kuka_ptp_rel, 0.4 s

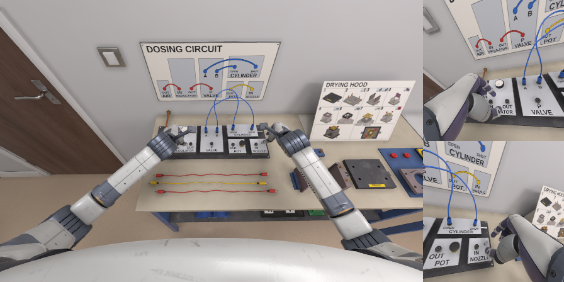R joints 9 29 -21 105 5 -61 61, 574 -243 142, 25 24 -94, 89 -44 12, 14, tips 15 26 125, 15 68 125, 6 44 74, -10 41 66, -22 39 59. L joints 20 28 -43 105 -1 -67 79, 562 121 140, 22 -29 -93, -92 -39 -10, 14, tips 15 -26 124, 15 -67 125, 7 -43 74, -10 -40 66, -21 -39 59. Torso joints 894. Base. Head 0 55. Camera 122 0 755, 57 0 -82, 0 -100 0

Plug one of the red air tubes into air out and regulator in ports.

R: PTP_REL {A1 -1.11, A2 1.92, A3 -6.11, A4 7.85, A5 -8.10, A6 -12.41, A7 -4.98}
L: PTP_REL {A1 0.50, A2 4.22, A3 -4.61, A4 7.56, A5 -2.19, A6 -13.27, A7 -7.46}
L: GRIP(14.1)
